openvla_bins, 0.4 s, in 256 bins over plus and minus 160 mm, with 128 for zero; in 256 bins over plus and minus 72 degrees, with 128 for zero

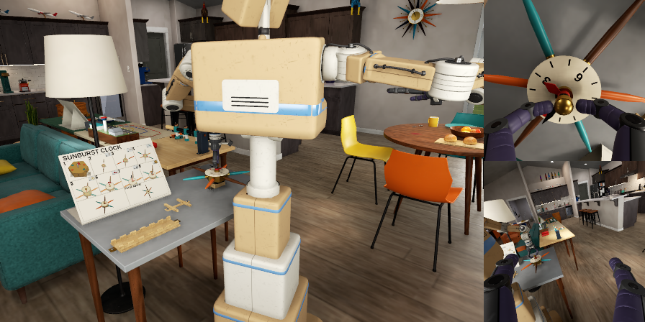R 580 -238 1154, -55 -11 83, 83 8 56, 126, tips 0 -74 146, 0 74 147. L -129 29 1638, 2 95 31, -4 31 -95, 28, tips 0 23 130, 0 -22 131. Base. Camera 637, -2 -95 -31

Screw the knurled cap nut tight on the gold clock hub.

128 128 128 128 128 128 255 128 128 128 128 128 128 128 128 128 127 115 124 56 128 128 128 128 128 128 128 128 128
